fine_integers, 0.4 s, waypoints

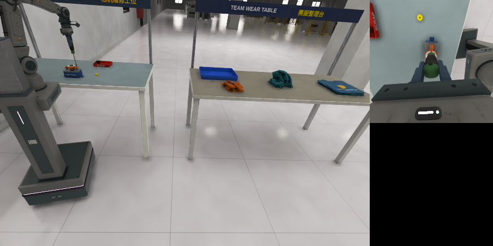R 402 -217 1121, 0 1 -100, -100 6 0, 31. Base. Camera -1375 -693 1476, 80 -24 -55, -25 -97 6
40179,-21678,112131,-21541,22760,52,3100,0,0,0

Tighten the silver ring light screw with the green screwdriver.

40009,-21632,111311,-27392,15196,-18,2154,-9,0,-3
